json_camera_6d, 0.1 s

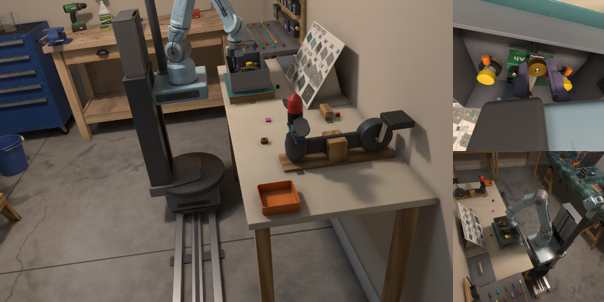R 56 -405 1767, 10 84 53, -47 -43 77, 24. Base. Camera 1539, -11 -85 -52
{"arm": {"position": [0.056, -0.405, 1.767], "rotation": [-0.878, 0.328, -0.349, -0.467, -0.428, 0.774], "gripper": 0.024}, "base": [0.000, 0.000, 0.000]}

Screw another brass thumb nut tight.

{"arm": {"position": [0.051, -0.404, 1.767], "rotation": [-0.995, 0.080, 0.067, 0.014, -0.535, 0.845], "gripper": 0.000}, "base": [0.000, 0.000, 0.000]}
